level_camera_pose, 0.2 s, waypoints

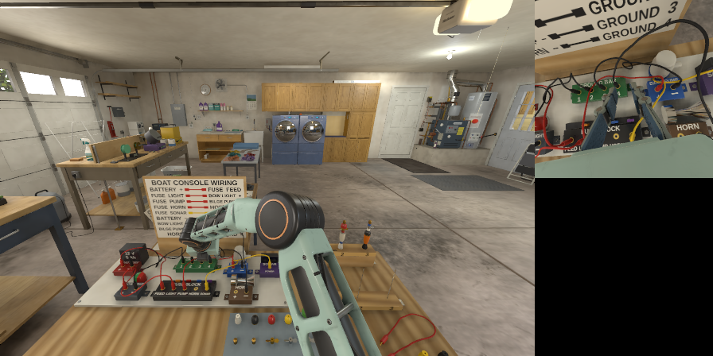R -228 568 629, -5 82 57, 100 0 9, 30. Base. Camera 681, 0 34 94, 100 0 0
R443642407495582557600500509030 B500500500

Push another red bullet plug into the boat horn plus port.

R453637402500587549600499501030
